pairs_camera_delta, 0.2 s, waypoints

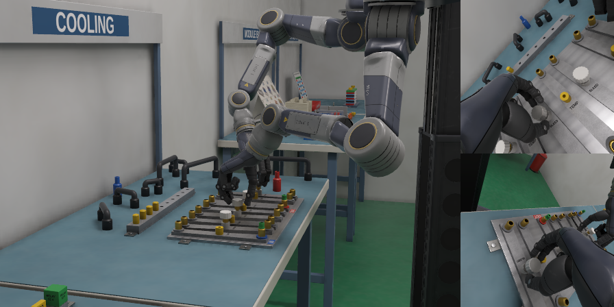R 79 76 1751, -1 98 17, 37 17 -91, 32, tips 15 23 125, 24 70 125, 6 70 125, -10 41 66, -22 40 59. L 21 114 1537, 0 98 18, 89 8 -45, 31, tips 15 -24 124, 24 -70 125, 7 -70 125, -10 -40 66, -21 -39 59. Base. Camera 440, 0 -98 -18

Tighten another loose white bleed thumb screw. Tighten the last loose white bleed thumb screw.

R: position x=+1 y=+0 z=+2 rotation rx=+0.2 ry=-25.4 rz=-4.6 grip=-1 thumb thumb_x=+0 thumb_y=+0 thumb_z=+0 index index_x=+0 index_y=+0 index_z=+0 middle middle_x=+0 middle_y=+0 middle_z=+0 ring ring_x=+0 ring_y=+0 ring_z=+0 little little_x=+1 little_y=+0 little_z=+1 | L: position x=-2 y=+0 z=-1 rotation rx=-0.5 ry=-26.0 rz=-4.4 grip=+1 thumb thumb_x=+0 thumb_y=+0 thumb_z=+0 index index_x=+0 index_y=+0 index_z=+0 middle middle_x=+0 middle_y=+0 middle_z=+0 ring ring_x=+0 ring_y=+0 ring_z=+0 little little_x=+0 little_y=+0 little_z=+0 | base forward=+0 left=+0 turn_left=+0.0
